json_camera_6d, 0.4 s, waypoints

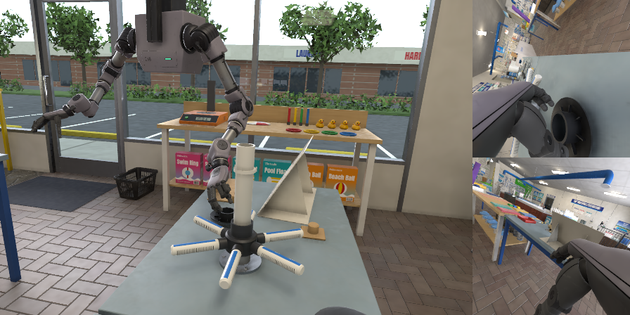R -944 -122 1493, -21 97 -10, -93 -23 -30, 96, tips 15 -12 123, 26 105 124, 5 106 125, -16 106 122, -40 102 103. L -44 172 1095, 41 91 0, 46 -20 87, 73, tips 14 -2 125, 24 -90 125, 5 -91 125, -11 -40 66, -27 -38 59. Base. Camera 497, 4 -97 -25
{"right": {"position": [-0.944, -0.122, 1.493], "rotation": [0.313, -0.026, -0.949, -0.925, -0.234, -0.299], "gripper": 0.096, "thumb": [0.015, -0.012, 0.123], "index": [0.026, 0.105, 0.124], "middle": [0.005, 0.106, 0.125], "ring": [-0.016, 0.106, 0.122], "little": [-0.040, 0.102, 0.103]}, "left": {"position": [-0.044, 0.172, 1.095], "rotation": [-0.791, 0.357, 0.498, 0.455, -0.201, 0.867], "gripper": 0.073, "thumb": [0.014, -0.002, 0.125], "index": [0.024, -0.090, 0.125], "middle": [0.005, -0.091, 0.125], "ring": [-0.011, -0.040, 0.066], "little": [-0.027, -0.038, 0.059]}, "base": [0.000, 0.000, 0.000]}

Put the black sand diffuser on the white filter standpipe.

{"right": {"position": [-0.944, -0.122, 1.493], "rotation": [0.313, -0.027, -0.949, -0.925, -0.234, -0.299], "gripper": 0.096, "thumb": [0.015, -0.012, 0.123], "index": [0.026, 0.105, 0.124], "middle": [0.005, 0.106, 0.125], "ring": [-0.016, 0.106, 0.122], "little": [-0.040, 0.102, 0.103]}, "left": {"position": [-0.036, 0.191, 1.096], "rotation": [-0.791, 0.356, 0.497, 0.455, -0.200, 0.868], "gripper": 0.067, "thumb": [0.015, -0.005, 0.125], "index": [0.024, -0.085, 0.125], "middle": [0.005, -0.086, 0.125], "ring": [-0.012, -0.040, 0.065], "little": [-0.027, -0.038, 0.059]}, "base": [0.000, 0.000, 0.000]}
